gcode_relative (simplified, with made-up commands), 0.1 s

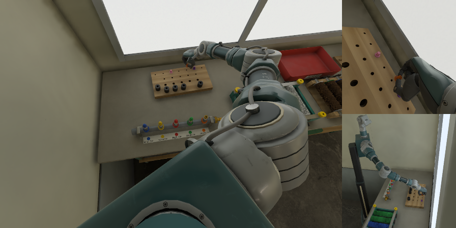R 578 -497 69, 1 -1 -100, 100 9 1, 1, tips 18 34 106, 19 57 108, 6 44 69, -9 40 61, -21 40 55. Base. Head -34 66. Camera 103 -40 754, 33 -23 -91, -57 -82 0

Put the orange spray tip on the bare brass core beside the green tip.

G91 G1 X-11.1 Y4.9 Z15.5 A0.0 B-0.1 C2.1 S0.0
M100 (little) -0.2 0.2 -1.3
